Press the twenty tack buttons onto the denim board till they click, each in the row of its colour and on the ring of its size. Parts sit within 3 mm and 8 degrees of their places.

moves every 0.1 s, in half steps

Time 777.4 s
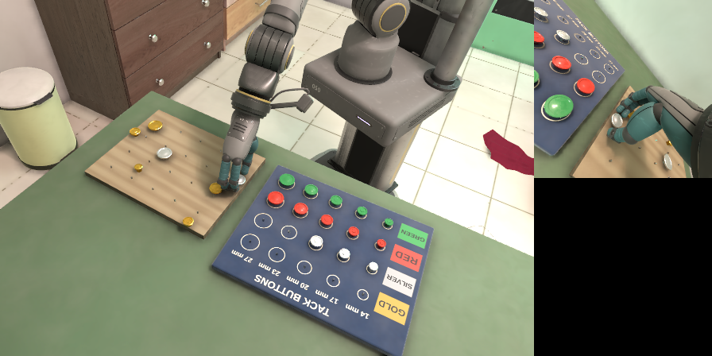C549 R499631363498600497453497412029t513518605i520560605m506560605e539550452

Rt500505500i500497500m500495500
hold
Rt500505500i500497500m500495500
Rt500504500i500497500m500495500
Rt500504500i500497500m500495500
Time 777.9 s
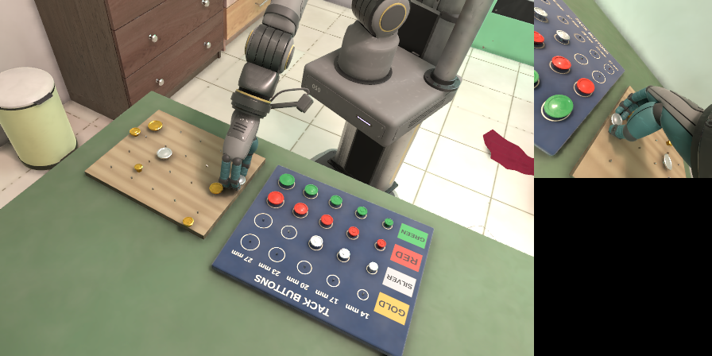C549 R499631363498600497453497412019t513524605i520556605m506554605e539550452

Rt499499500i500496501m499500500
Rt500504499i500501500m499499499
Rt500506499i500500499m500498499
Rt500507498i500499499m500497499
hold
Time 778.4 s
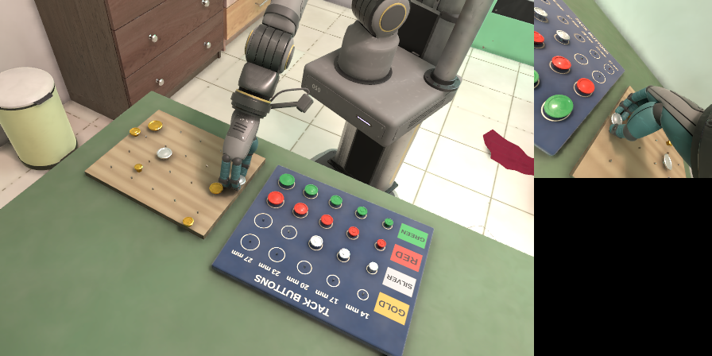C549 R499631363498600497453497412017t513525604i520556605m505554605e539550452

Rt500505499m500496499
Rt500504499
hold
hold
R500492500
R500484500
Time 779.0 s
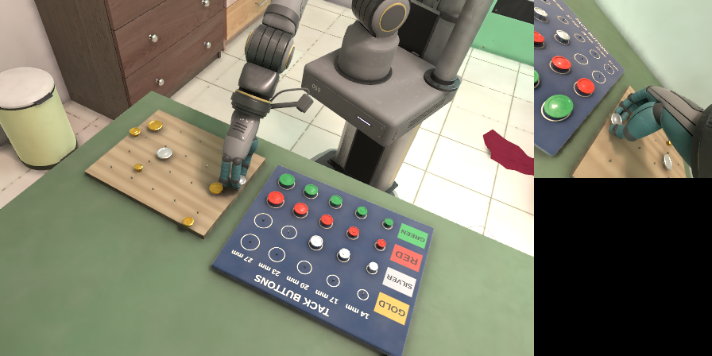C549 R499631363498600497453497412017t513524604i520556605m506553605e539550452

R504468496
R509458489500498500500
R525452468
R541458448500496500500
R562470428500496500500e512506463
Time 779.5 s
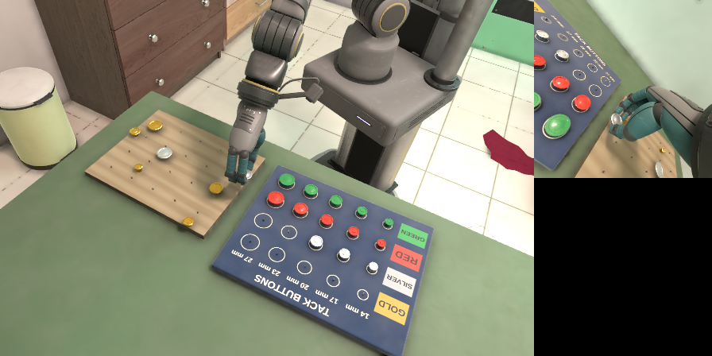C549 R502623359498600497454497411017t513524604i520556605m506553605e542548451

R571486417500496500500
R571500417498496500500t501505499i499498500m500497499
R564510424498496500500
R550518439498496500500
R539524454500496500500
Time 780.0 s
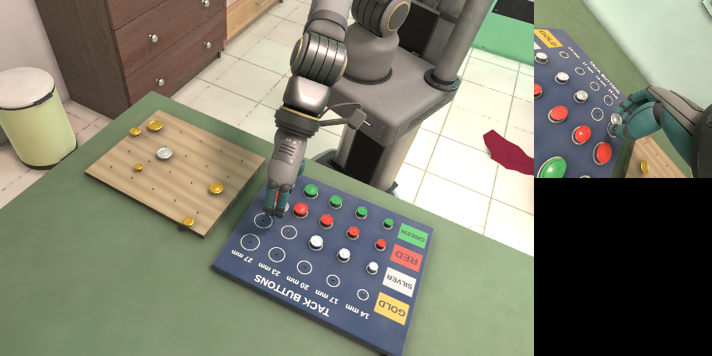C549 R516623342499600497457497410017t514524605i520556605m506553605e544552440

R523526472
R511524487
hold
hold
R498500502
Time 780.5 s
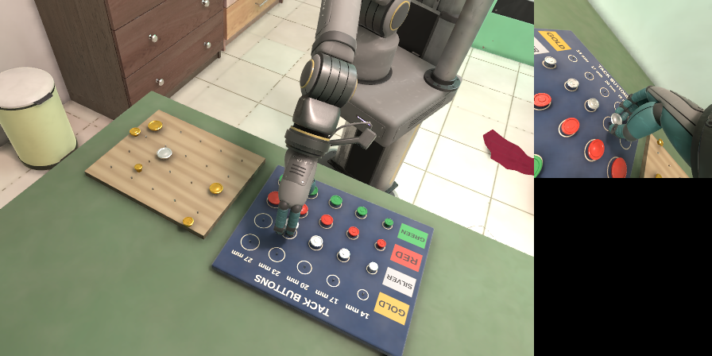C549 R520627338499600497458497409017t514524605i520556605m506553605e544554437

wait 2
R498504500
R498510500
R498514500
R498514500
R498512502
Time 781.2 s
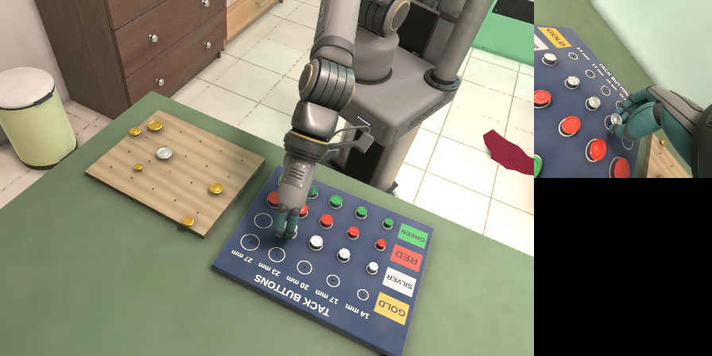C549 R519629338499600497458497409017t514524605i520556605m506553605e544555436

R498510502
hold
hold
hold
R500498500t500504499m500498499
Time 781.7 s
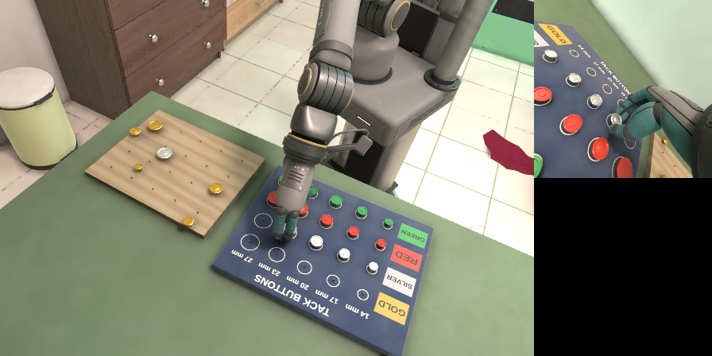C549 R519630338499600497458497409017t514524605i520556605m506553605e544555436

R500496500t500501500i500499500m500499500
R500492500t500499500i500501500m500501500
R498488500t500499500i500502500m500501500
R498484500t500498500i500502500m500502500
R496480498t500498500i500503500m500503500
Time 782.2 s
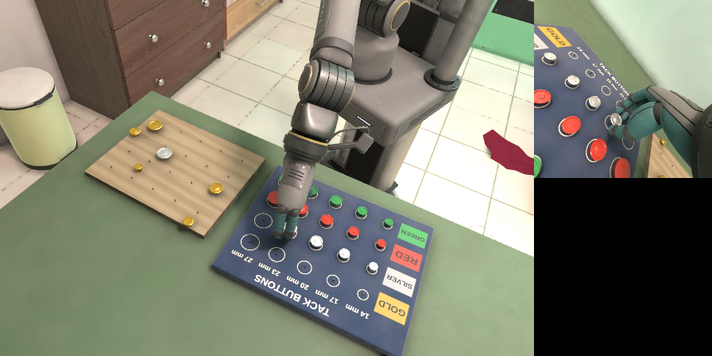C549 R519629338499600497458497409021t513523605i520557606m506555605e544555436

R493482489t500496500i500503500m500505500
R486488478i500502500
R484498474
R486504477
R491510485t499500500
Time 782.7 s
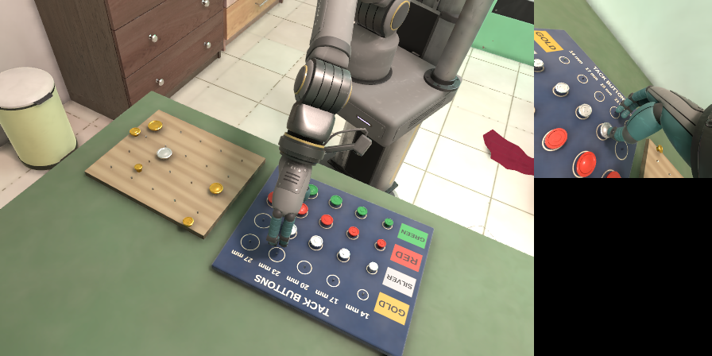C549 R517627334499600497458497409028t513519605i520560606m506559606e543558433

R495516493
R496520500
R500526502
R500534502
R498540502
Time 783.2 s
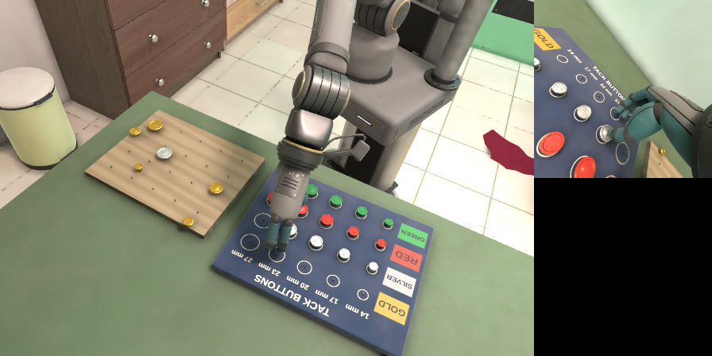C549 R517628333499600497458496409028t512519604i520560606m506560606e542559432

hold
hold
R496538500t501499501
hold
hold
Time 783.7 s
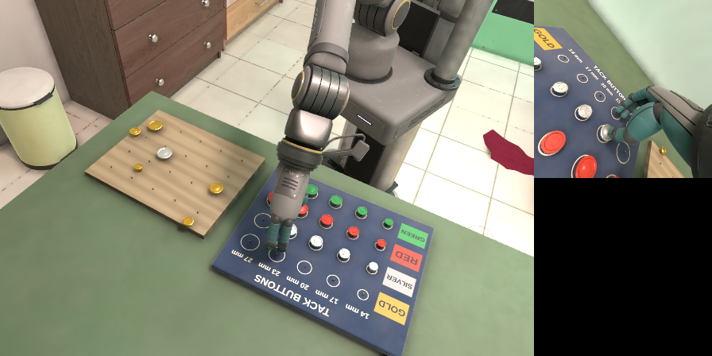C549 R517628333499600497458497409028t512520604i520560606m506560606e542559432

R496512500
R496490500t501496501i500503500m500503500
R494476501t501494502
R489464507t500494501i500502500
R476460522498504502500t500498500
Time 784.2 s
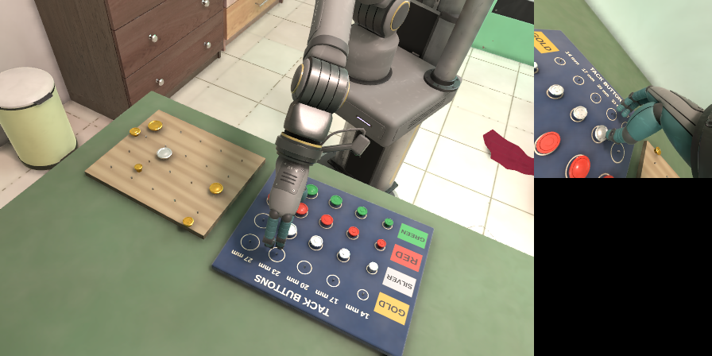C549 R516625334499600497458497409035t513515605i520563606m506562606e542558433

R454466538498510500500t499501499
R432478557500518500500
R414486574500524500500
R403494583500528500500e487480545
R399498586500530500500
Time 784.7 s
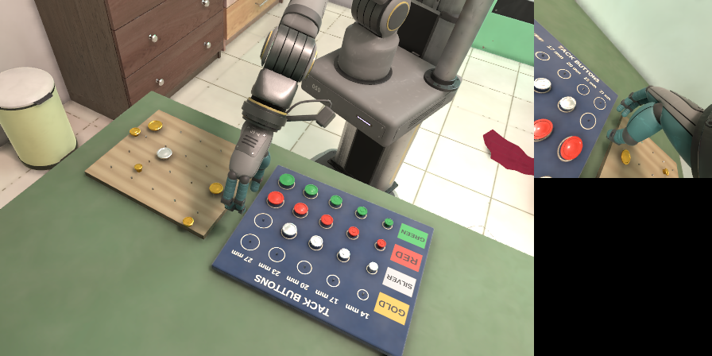C549 R500621347498600497445496417034t512516604i520563606m506562606e541553441

R397500588500530500500
R397500588500530500500
R397500588500530500500
R399500586500530500500
R403502581500532500500
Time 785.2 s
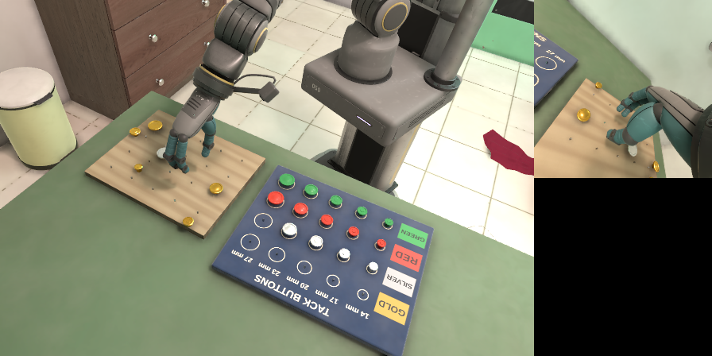C549 R478621366498600497428497431034t512516604i520563606m506562606e538551448

R414506574500530500500
R430512559500528500500
R445518547502522500500
R465522529502516500500
R480522516502512500500
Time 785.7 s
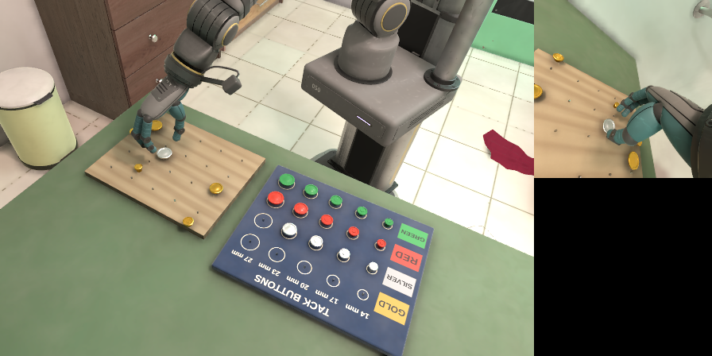C549 R465624377498600498417497445034t512516604i520563606m506562606e536553450

hold
hold
hold
R500500500
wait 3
R500500500
hold
R500502500
hold
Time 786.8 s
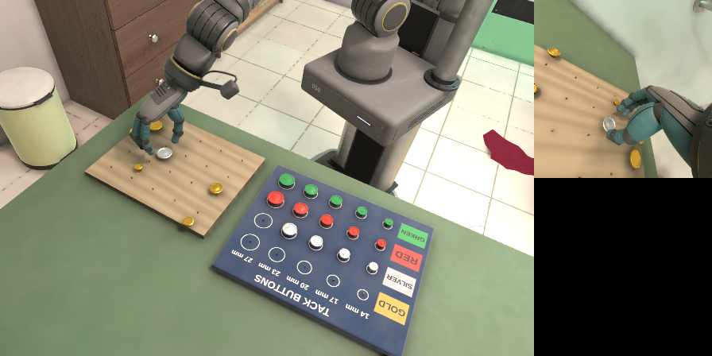C549 R465626377497600499415497447034t512516604i520563606m506562606e536553449

R500500500
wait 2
R500508500
R500518502
R500526502
R500524502
